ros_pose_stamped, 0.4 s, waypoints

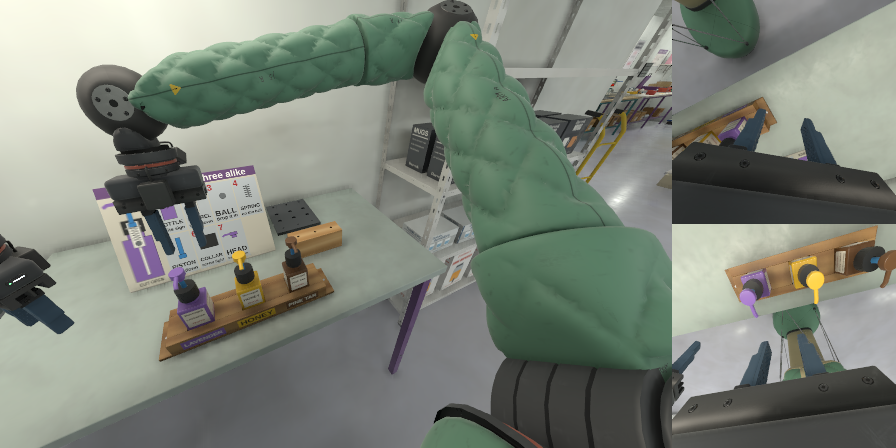R 519 66 291, -18 0 -98, 0 -100 0, 38. L 519 284 212, 0 0 -100, 61 79 -1, 51. Base. Camera 141 -35 539, 73 -36 -58, -44 -90 1
right_pose: {position: {x: 0.5193, y: 0.0664, z: 0.2909}, orientation: {x: 0.996, y: -0.001, z: -0.092, w: 0.000}}
right_gripper: {position: 0.0378}
left_pose: {position: {x: 0.5190, y: 0.2841, z: 0.2119}, orientation: {x: -0.324, y: -0.946, z: 0.002, w: 0.002}}
left_gripper: {position: 0.0505}
base: {forward: 0.0000, left: 0.0000, turn_left: 0.000}

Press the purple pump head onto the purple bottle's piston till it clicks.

finished: true
